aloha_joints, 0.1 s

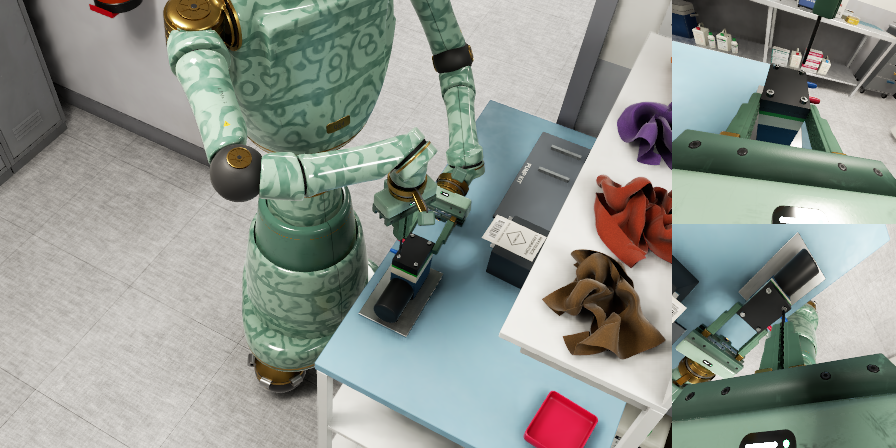R joints 81 21 -90 96 111 -104 -72, 437 -53 197, 0 1 -100, -1 -100 -1, 3. L joints 10 25 -37 95 100 -35 116, 425 18 102, 42 -87 -26, -90 -43 0, 56. Torso joints 433. Base. Camera 1093 -662 1296, -52 36 -77, 56 83 1
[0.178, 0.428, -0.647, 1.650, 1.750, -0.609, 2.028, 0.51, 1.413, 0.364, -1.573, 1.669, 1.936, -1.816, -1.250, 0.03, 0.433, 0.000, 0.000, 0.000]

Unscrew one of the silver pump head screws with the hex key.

[0.177, 0.427, -0.645, 1.650, 1.750, -0.606, 2.026, 0.42, 1.467, 0.353, -1.640, 1.661, 1.953, -1.756, -0.755, 0.00, 0.433, 0.000, 0.000, 0.000]
